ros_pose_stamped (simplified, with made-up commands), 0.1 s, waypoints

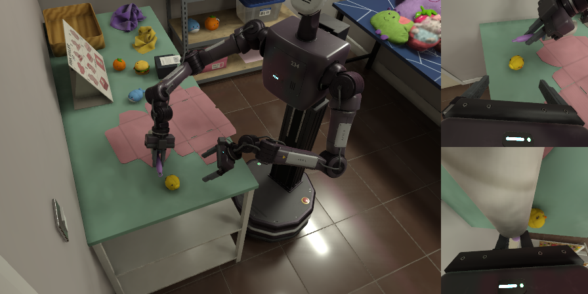R 664 -170 890, 42 32 -85, -86 43 -26, 21. L 546 -14 918, 59 -50 -64, -65 -76 0, 110. Base. Camera 1130 624 2015, -48 -46 -75, -73 69 4
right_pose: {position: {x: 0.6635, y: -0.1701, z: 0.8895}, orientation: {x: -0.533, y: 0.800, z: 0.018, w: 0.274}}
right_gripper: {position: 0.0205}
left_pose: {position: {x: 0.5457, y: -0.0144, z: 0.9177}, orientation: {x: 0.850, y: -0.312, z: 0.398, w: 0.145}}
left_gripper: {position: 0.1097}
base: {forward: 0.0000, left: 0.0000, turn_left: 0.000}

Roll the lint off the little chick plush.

right_pose: {position: {x: 0.6204, y: -0.2090, z: 0.8836}, orientation: {x: -0.662, y: 0.710, z: -0.043, w: 0.234}}
right_gripper: {position: 0.0003}
left_pose: {position: {x: 0.5460, y: -0.0137, z: 0.9175}, orientation: {x: 0.850, y: -0.312, z: 0.398, w: 0.145}}
base: {forward: -0.0004, left: 0.0007, turn_left: 0.000}
